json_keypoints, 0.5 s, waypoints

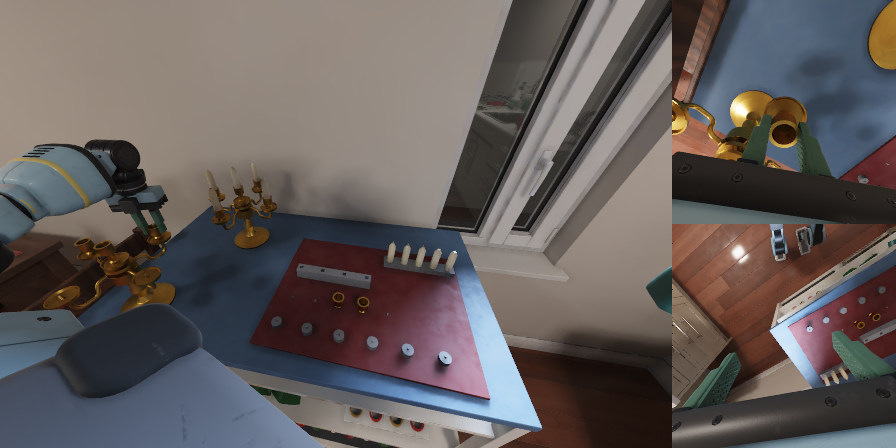R 335 -147 480, 0 0 -100, 0 100 0, 110. L 343 741 198, -3 -1 -100, 65 -76 -1, 30. Base. Head 30 36. Camera 166 44 586, 70 40 -59, 50 -87 0
{"right": {"points": [334.3, -147.1, 599.5, 334.6, -211.8, 479.4, 334.8, -81.8, 479.7]}, "left": {"points": [346.9, 742.5, 318.4, 359.2, 722.2, 198.1, 326.7, 760.1, 198.8]}, "base": [0.0, 0.0, 0.000], "head": [0.525, 0.635]}

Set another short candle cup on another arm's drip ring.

{"right": {"points": [334.6, -146.3, 599.6, 334.6, -211.3, 479.5, 334.7, -81.3, 479.6]}, "left": {"points": [346.9, 742.6, 318.3, 363.7, 717.0, 198.0, 322.2, 765.5, 198.8]}, "base": [-0.2, -0.1, 0.000]}
